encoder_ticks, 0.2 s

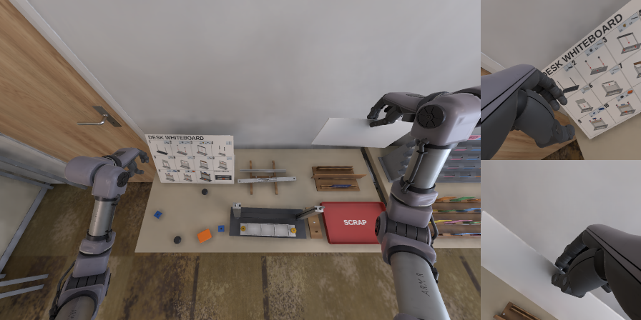R joints 40 36 110 38 -105 11, 564 -423 488, 9 0 -100, 100 3 9, 0, tips 15 39 123, 21 53 125, 5 52 125, -12 42 56, -28 39 51. L joints 8 35 117 30 -84 15, 503 399 287, 1 0 -100, -100 0 -1, 33, tips 15 -22 124, 23 -71 126, 5 -71 126, -11 -40 66, -27 -38 59. Torso joints 532. Base. Head 0 63. Camera 224 -1 885, 46 0 -89, 0 -100 0
2508,2453,3301,2479,858,2173,0,15,39,123,21,53,125,5,52,125,-12,42,56,-28,39,51,2140,2442,3379,2386,1095,2218,33,15,-22,124,23,-71,126,5,-71,126,-11,-40,66,-27,-38,59,532,0,0,2048,2048,2765

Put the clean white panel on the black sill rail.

2506,2453,3304,2479,857,2175,0,18,64,112,20,39,119,5,40,118,-12,42,56,-27,39,51,2137,2446,3380,2389,1098,2220,34,15,-22,124,23,-70,126,5,-71,126,-12,-41,66,-27,-38,59,532,-23,29,2049,2047,2765
